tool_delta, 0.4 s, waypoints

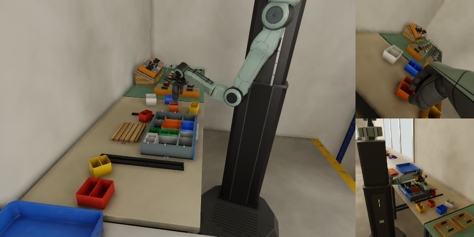R 8 541 1433, -2 100 3, -6 -3 100, 10, tips 20 41 149, 31 70 150, 8 70 150, -13 49 80. Base. Camera 653, 2 43 90, 100 -4 0

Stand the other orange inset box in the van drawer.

R510550507500497496501t499500500i500500500m500500500r500500499 B500500500
